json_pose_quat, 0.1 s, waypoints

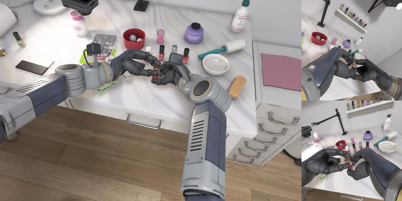R 607 -284 102, 13 75 -65, 99 -16 2, 17, tips 14 31 124, 24 63 126, 6 62 125, -10 43 56, -22 42 51. L 607 -276 135, 13 -94 -32, -99 -13 0, 15, tips 15 -33 124, 24 -62 126, 7 -62 125, -10 -40 62, -21 -40 56. Camera 168 -367 585, 58 13 -81, 24 -97 1
{"right": {"position": [0.607, -0.284, 0.102], "rotation": [0.264, -0.691, -0.591, -0.322], "gripper": 0.017, "thumb": [0.014, 0.031, 0.124], "index": [0.024, 0.063, 0.126], "middle": [0.006, 0.062, 0.125], "ring": [-0.010, 0.043, 0.056], "little": [-0.022, 0.042, 0.051]}, "left": {"position": [0.607, -0.276, 0.135], "rotation": [0.384, 0.610, -0.534, 0.442], "gripper": 0.015, "thumb": [0.015, -0.033, 0.124], "index": [0.024, -0.062, 0.126], "middle": [0.007, -0.062, 0.125], "ring": [-0.010, -0.040, 0.062], "little": [-0.021, -0.040, 0.056]}}

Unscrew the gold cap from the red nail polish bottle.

{"right": {"position": [0.604, -0.283, 0.101], "rotation": [0.225, -0.767, -0.477, -0.366], "gripper": 0.003, "thumb": [0.016, 0.042, 0.121], "index": [0.023, 0.056, 0.124], "middle": [0.006, 0.057, 0.122]}, "left": {"position": [0.607, -0.275, 0.137], "rotation": [0.317, 0.680, -0.434, 0.499], "gripper": 0.001, "thumb": [0.017, -0.048, 0.119], "index": [0.022, -0.053, 0.123], "middle": [0.006, -0.055, 0.122], "ring": [-0.010, -0.041, 0.057], "little": [-0.021, -0.041, 0.053]}}
